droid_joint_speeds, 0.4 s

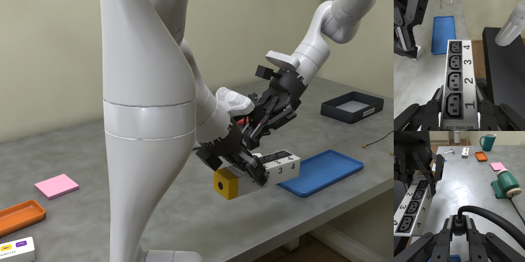R joints 46 32 59 108 -70 89 134, 443 -63 152, -7 73 -68, 100 9 0, 21. L joints 30 8 8 128 -58 42 107, 328 29 125, 4 -61 -79, -100 -7 0, 50. Camera -302 483 546, 81 -43 -40, -47 -88 0

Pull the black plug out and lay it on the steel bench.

[-0.18, 0.38, -0.18, 0.03, -0.14, -0.02, 0.43, 1.00, 0.00, 0.00, 0.00, 0.00, 0.00, 0.00, 0.00, 0.53]
